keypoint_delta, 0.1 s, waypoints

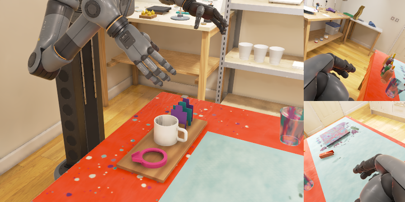R 30 299 856, 65 63 42, 29 31 -91, 96, tips 17 -13 122, 29 106 123, 6 107 125, -18 107 121. L 235 306 1292, 10 56 -82, -99 -4 -15, 96, tips 17 13 122, 29 -106 123, 6 -107 125, -18 -107 121. Base. Camera 587, 0 44 90, 100 -1 0

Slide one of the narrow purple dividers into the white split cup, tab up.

R496499499501500501501500501 L497499499501501499501500499 B501500503
